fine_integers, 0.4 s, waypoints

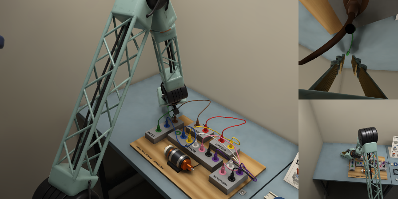R 414 -714 49, 63 -44 -64, 53 85 -5, 31. Camera -551 133 897, 67 -51 -55, -62 -78 -4
41390,-71438,4911,6055,22110,-3550,3056

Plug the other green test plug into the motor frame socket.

41722,-72196,2801,7464,21647,-3512,3056
